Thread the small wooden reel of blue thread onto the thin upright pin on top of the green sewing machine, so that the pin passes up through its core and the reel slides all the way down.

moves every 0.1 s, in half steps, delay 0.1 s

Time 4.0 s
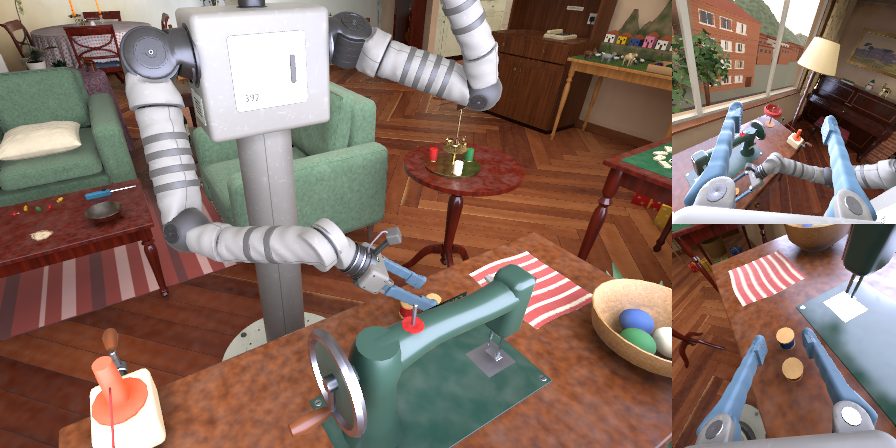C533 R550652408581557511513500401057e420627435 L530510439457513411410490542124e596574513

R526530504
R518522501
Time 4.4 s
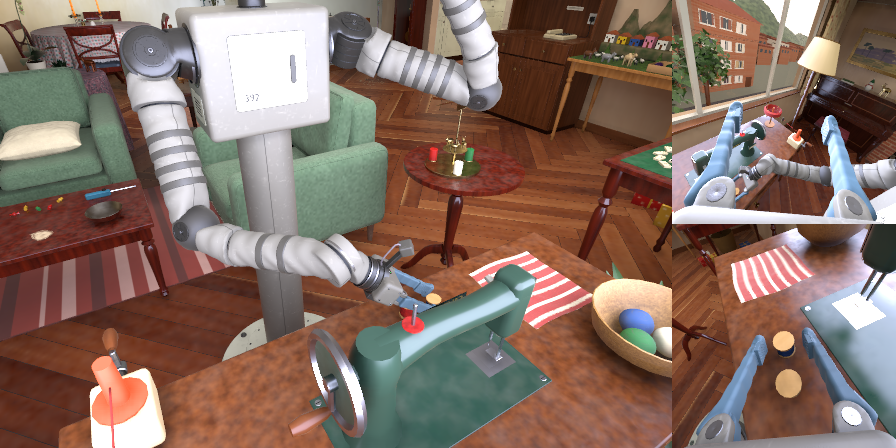C533 R555658408580557515519500402057e427624433 L530510439457513411410490542124e596574513

hold
R500500500500500500464
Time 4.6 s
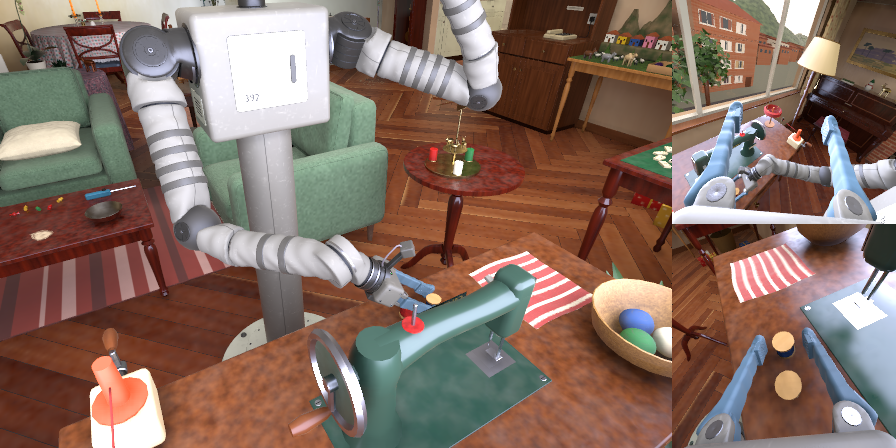C533 R555658408580557515519500402057e427624433 L530510439457513411410490542124e596574513

hold
hold
hold
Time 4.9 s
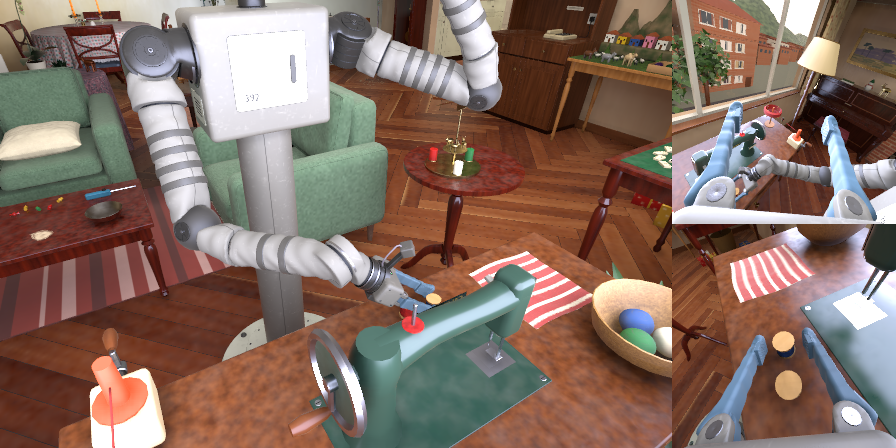C533 R555658408580557515519500402057e427624433 L530510439457513411410490542124e596574513

hold
hold
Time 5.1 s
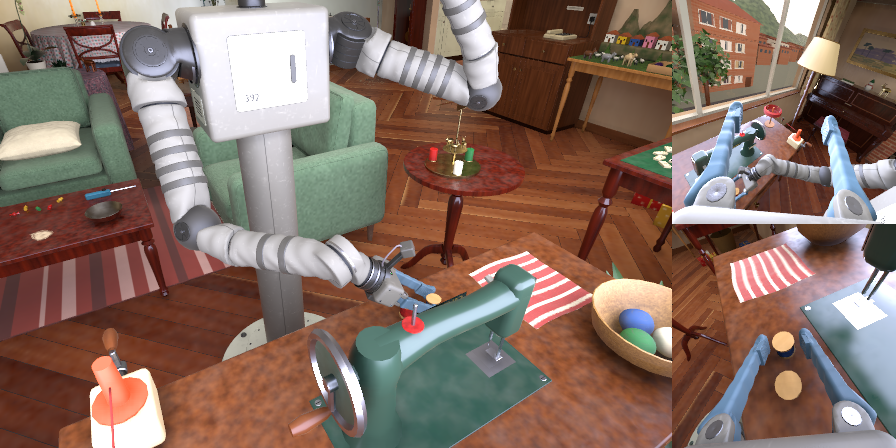C533 R555658408580557515519500402036e427624433 L530510439457513411410490542124e596574513

hold
hold
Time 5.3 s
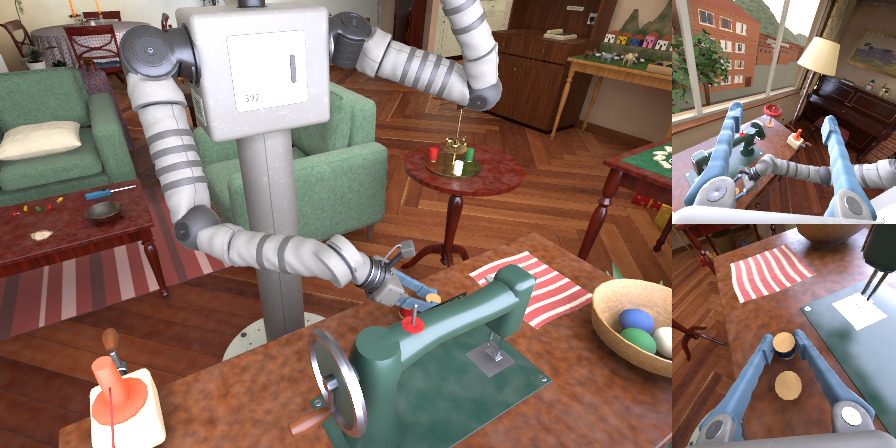C533 R555658408581557515519500402028e427624433 L530510439457513411410490542124e596574513

R499486498500500500492
R496470493e500496494
R496444486500502500500
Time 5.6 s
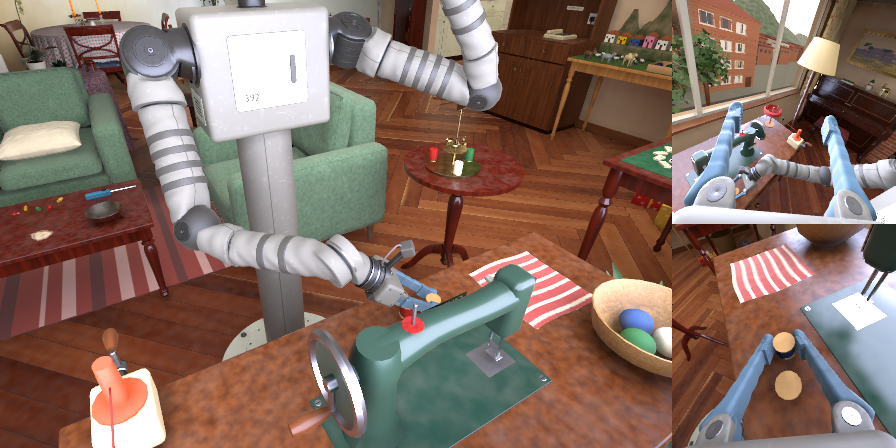C533 R555657408580557515519500402028e427624433 L530510439457513411410490542124e596574513

R492426479499504502500
R490404472499512502500
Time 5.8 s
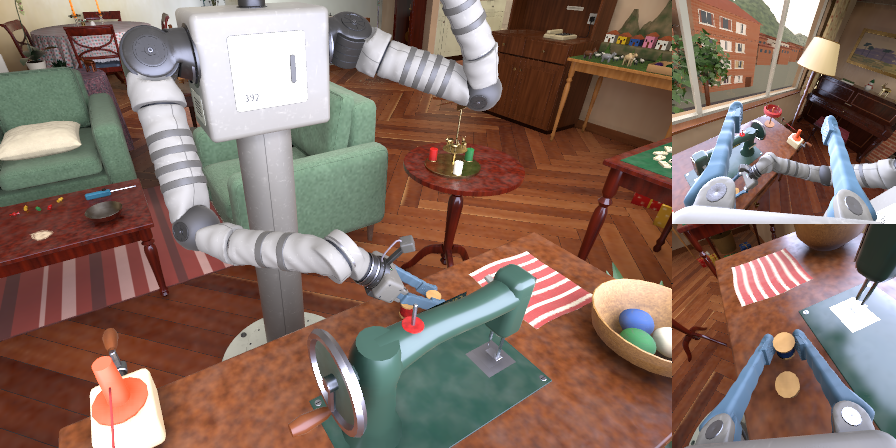C533 R555653407581557515518500402028e427624432 L530510439457513411410490542124e596574513

R488392465498520499500e493486475
R486388458498524499500e490480465
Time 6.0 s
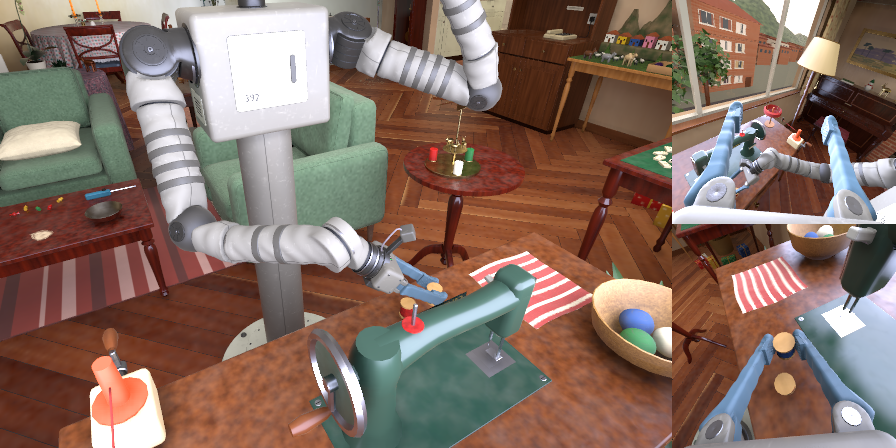C533 R554645405581558512515500401028e426622429 L530510439457513411410490542124e596574513

R484388451498526499500e487466448
R483390447498526499500e482450430
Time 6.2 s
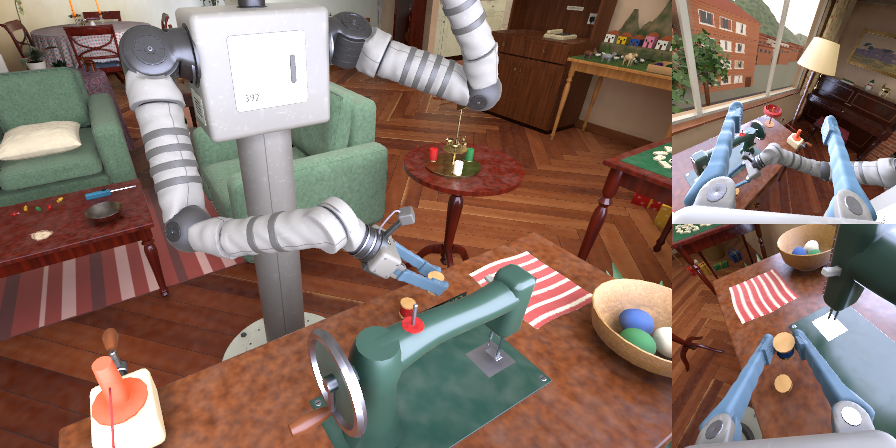C533 R553635401581558506508499400028e425621427 L530510439457513411410490542124e596574513

R482392444498526499500e480440423
R479394439498524499504e482434423
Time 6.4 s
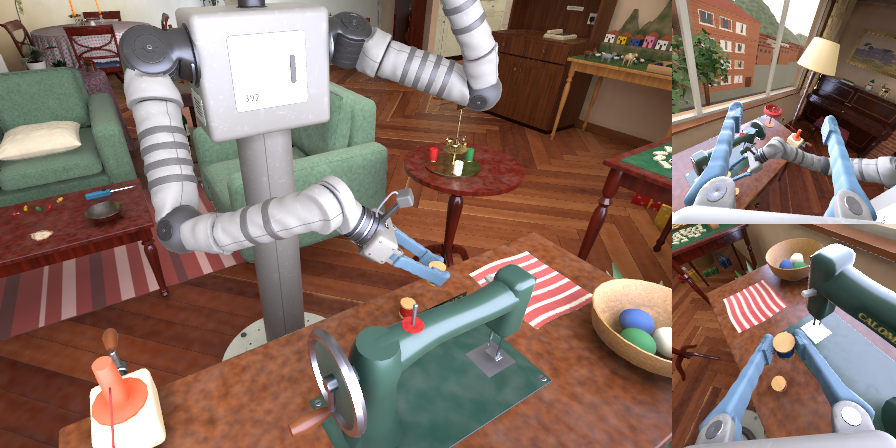C533 R551625396582558499499499400028e423617421 L530510439457513411410490542124e596574513

R476398434500524500500e482426423
R474404429500524500500e479418425
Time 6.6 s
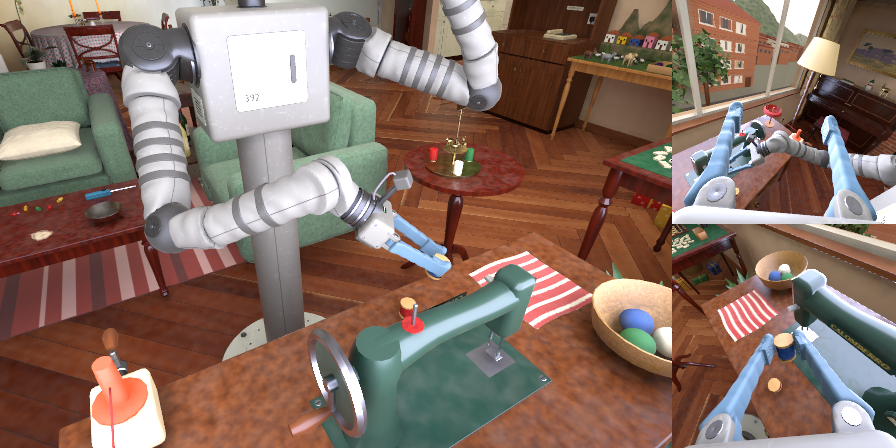C533 R549615391581558491491498400028e421611414 L530510439457513411410490542124e596574513

R472408422498526499500e478416428
R468416415498526499500e474412434
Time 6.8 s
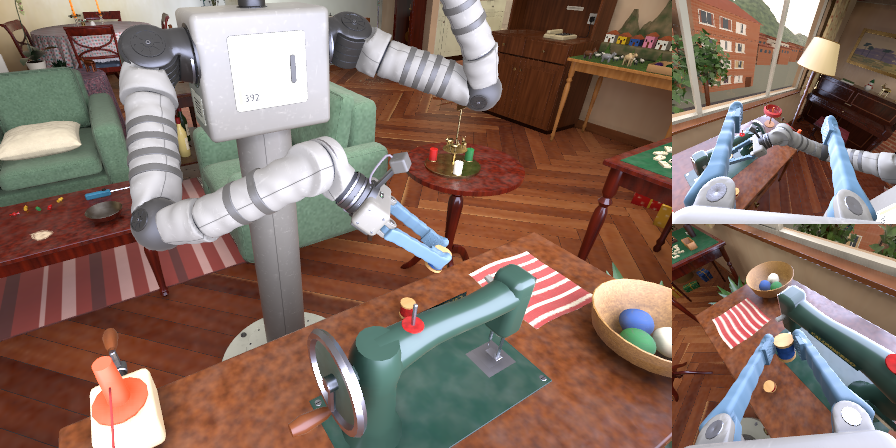C533 R547606385580558485484498401028e420604407 L530510439457513411410490542124e596574513

R467424410498526499500e479424447
R465436403499526502500e478430458
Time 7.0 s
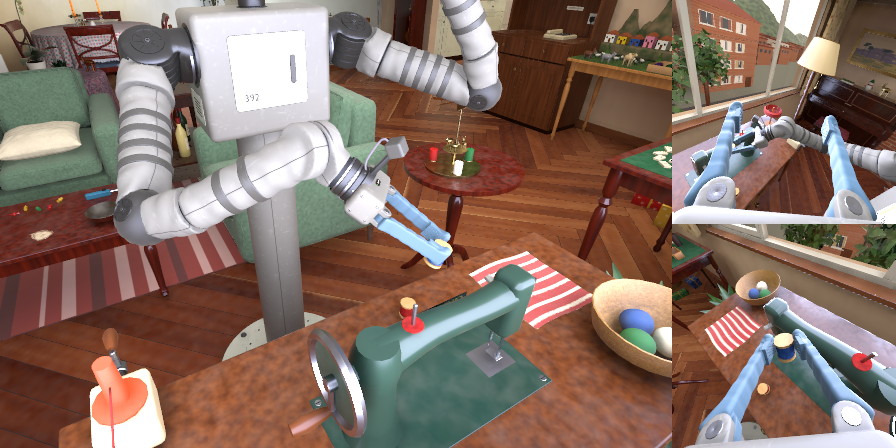C533 R544598377579557478475497403028e417596401 L530510439457513411410490542124e596574513

R464452401499524502500e477440466
R466470408498520499500e478456476
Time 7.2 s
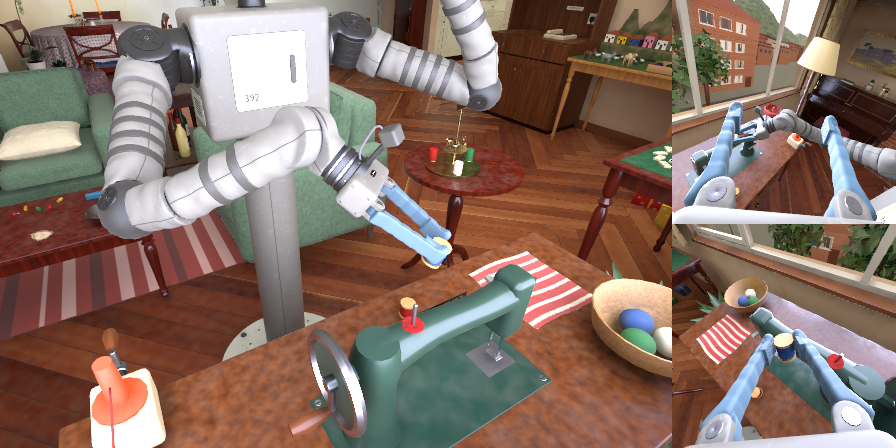C533 R541592369577557472468497405028e415590397 L530510439457513411410490542124e596574513

R470488420498516499500
R478498441
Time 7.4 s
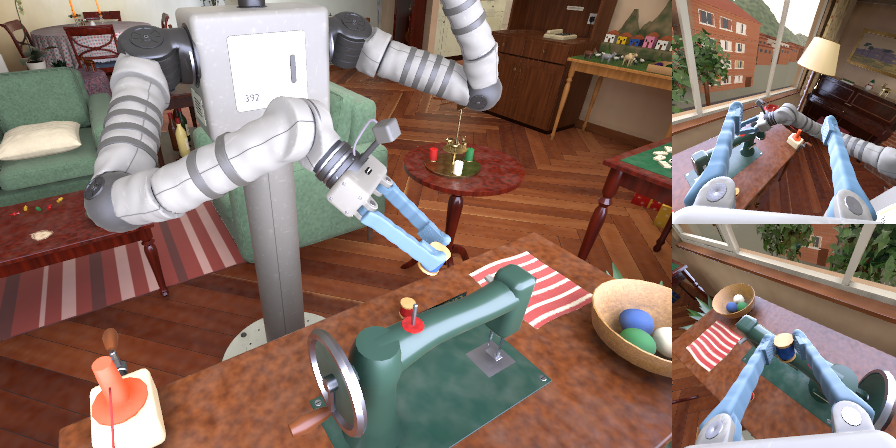C533 R537589360575558467461497408028e413585394 L530510439457513411410490542124e596574513

R485504460
R492504479
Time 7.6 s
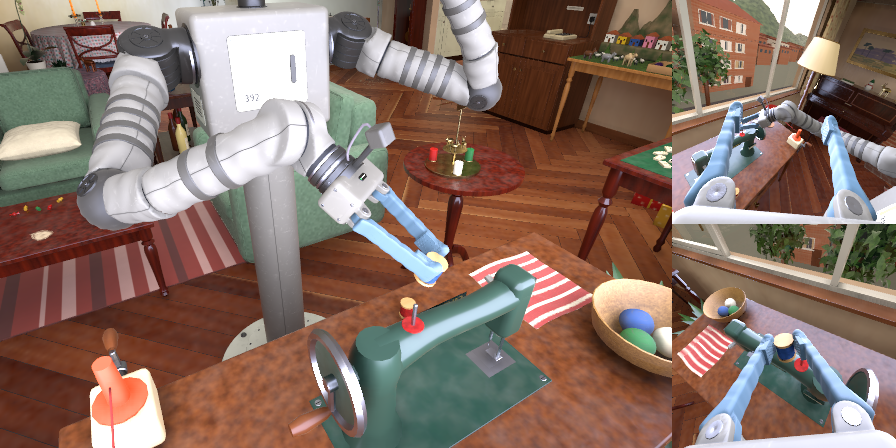C533 R535589354573557464458497409028e412584394 L530510439457513411410490542124e596574513

hold
hold
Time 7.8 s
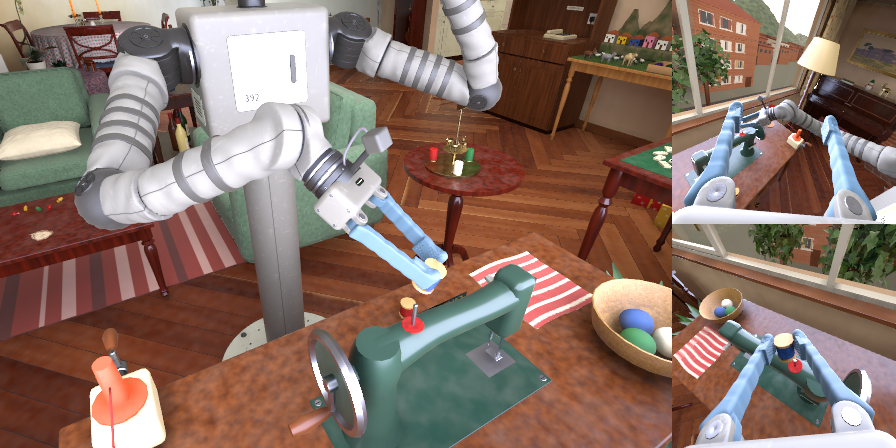C533 R534589352573557464458496409028e411584394 L530510439457513411410490542124e596574513

hold
R500496500498500493500
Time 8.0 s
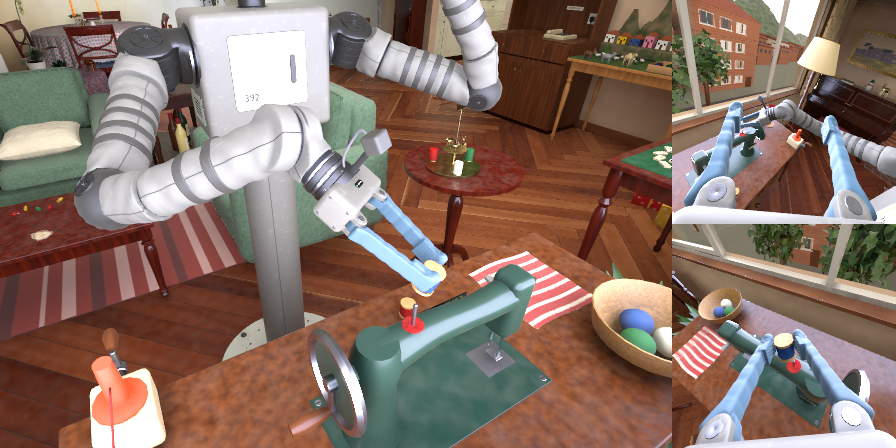C533 R534589351573557463458496409028e411584394 L530510439457513411410490542124e596574513

R498492499495500484500
R492490498491500474500
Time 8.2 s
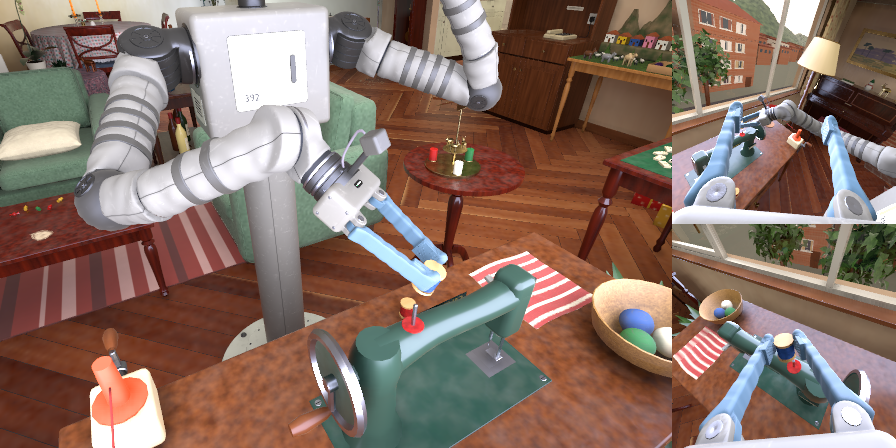C533 R534589351574556463458497409028e411584394 L530510439457513411410490542124e596574513

R488490498489500467500
R484492497486500462500
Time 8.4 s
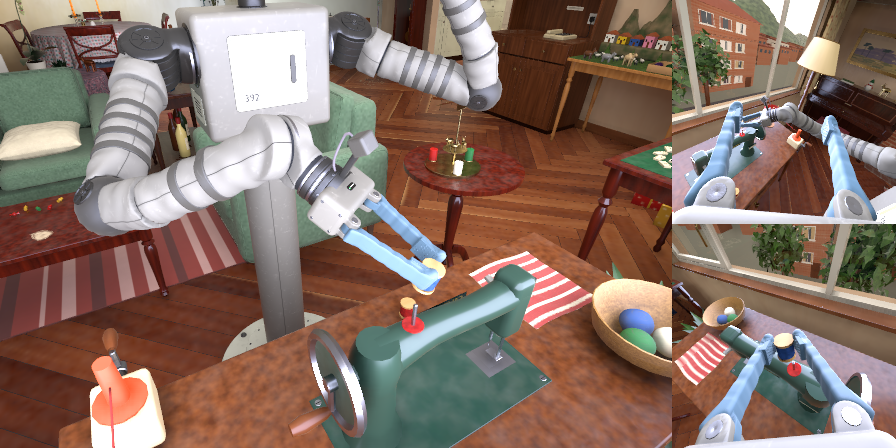C533 R533588351579548461457497410028e408588395 L530510439457513411410490542124e596574513

R484494497487500460500
R482496497486500462500
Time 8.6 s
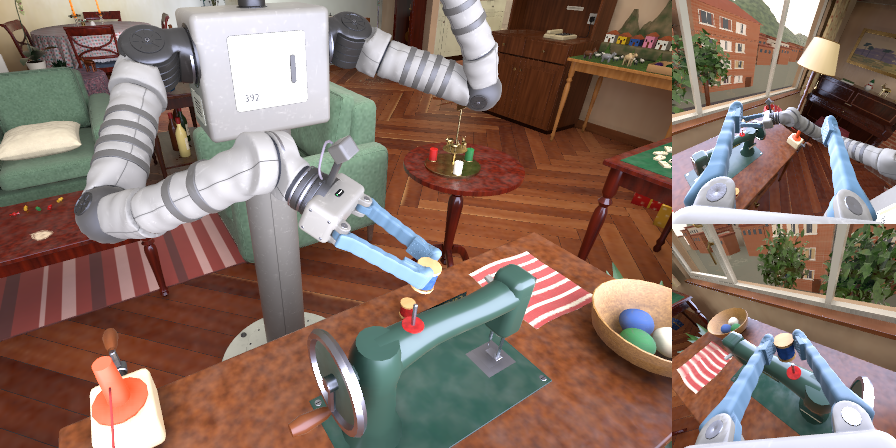C533 R532587351584537460457499410028e405594399 L530510439457513411410490542124e596574513

R485498495489500467500
R488500498491500476500
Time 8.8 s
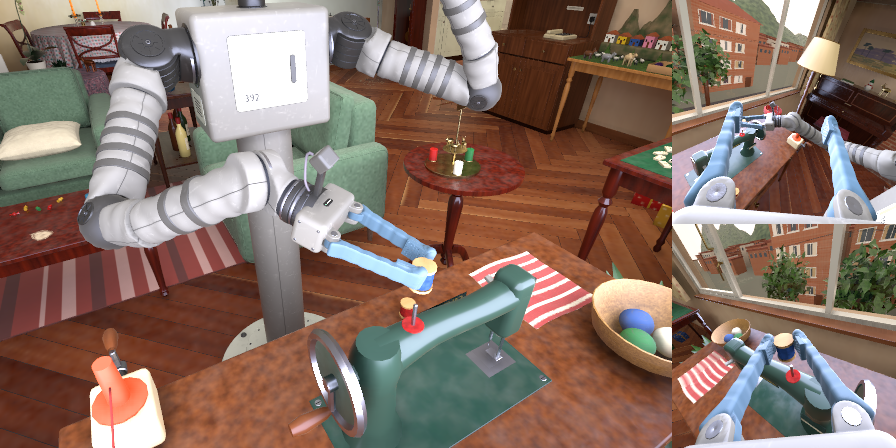C533 R530587351587526459457500410028e402600403 L530510439457513411410490542124e596574513

R492500500495500484500
R496500499497500491500
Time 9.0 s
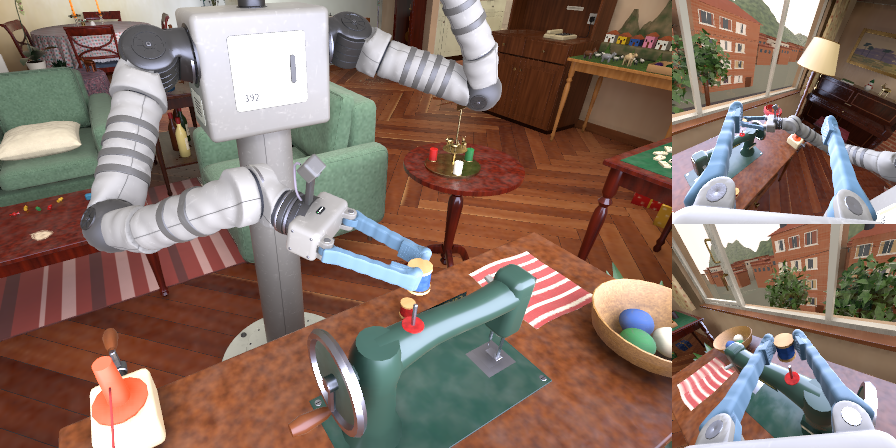C533 R529587350589519458457500410028e400605407 L530510439457513411410490542124e596574513

R498500499
hold
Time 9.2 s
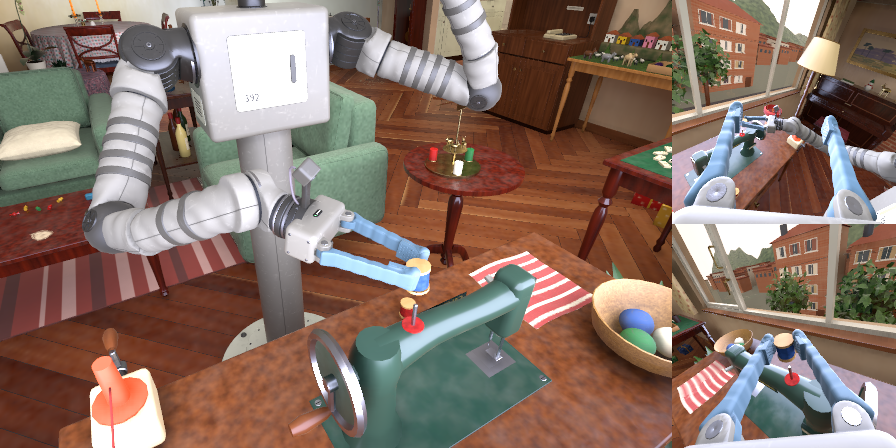C533 R529587350589516458457501410028e399607408 L530510439457513411410490542124e596574513

hold
R502512499501500504500
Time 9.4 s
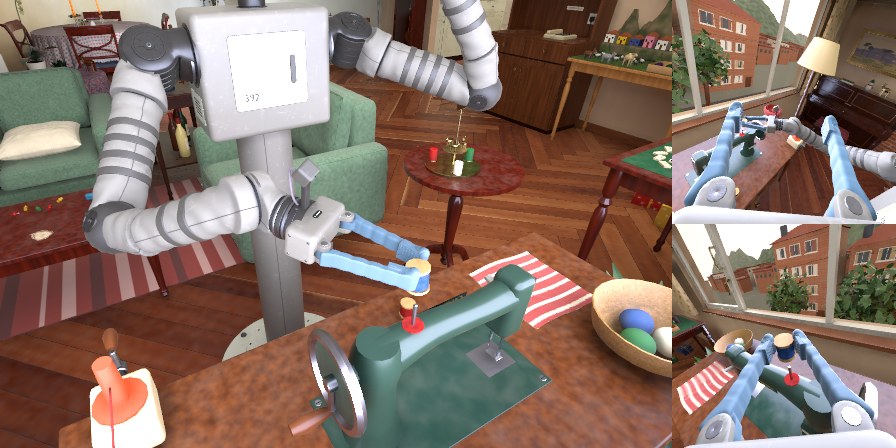C533 R529587350589516458457501410028e399607408 L530510439457513411410490542124e596574513

R504524499503500509500
R504530499505500510500
